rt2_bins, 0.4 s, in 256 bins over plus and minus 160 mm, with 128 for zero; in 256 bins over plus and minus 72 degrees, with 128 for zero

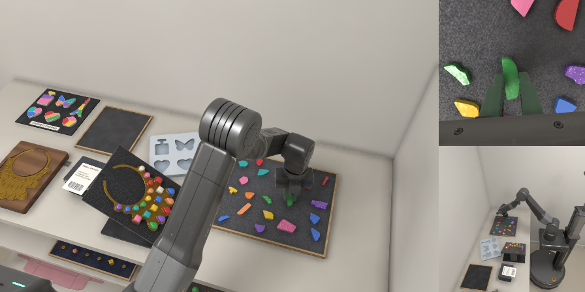R 600 -230 42, 0 0 -100, 27 -96 0, 16. Base. Camera -178 -249 1084, 65 21 -73, 29 -96 -2

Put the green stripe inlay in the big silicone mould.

0 139 204 153 128 128 112 230 128 128 128
